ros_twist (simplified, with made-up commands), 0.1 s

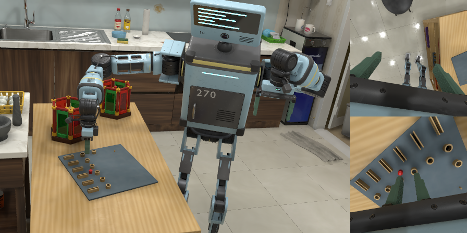R 440 -526 112, 0 0 -100, -95 -30 0, 24. L 549 212 461, 0 0 -100, 0 -100 0, 110. Base. Camera 1977 6 1025, -91 -9 -41, -15 98 11

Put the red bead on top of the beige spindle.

right_twist: {linear: {x: 0.073, y: 0.070, z: -0.168}, angular: {x: 0.03, y: 0.08, z: 0.42}}
right_gripper: {position: 0.024}
left_twist: {linear: {x: 0.000, y: 0.000, z: 0.000}, angular: {x: 0.00, y: 0.00, z: 0.00}}
left_gripper: {position: 0.110}
cmd_vel: {linear: {x: 0.000, y: 0.000}, angular: {z: 0.00}}
